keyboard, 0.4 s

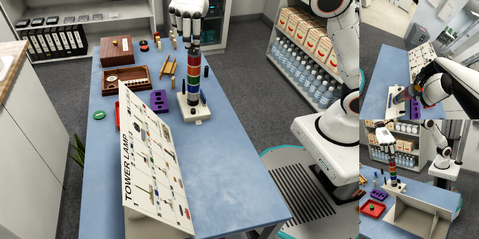R 47 402 770, 1 100 0, -32 0 -95, 17, tips 22 47 176, 34 85 178, 9 85 178, -14 61 79, -31 59 72. Base. Camera 710, -1 71 70, 100 2 0

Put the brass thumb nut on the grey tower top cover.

> a3 f9 s1 x15
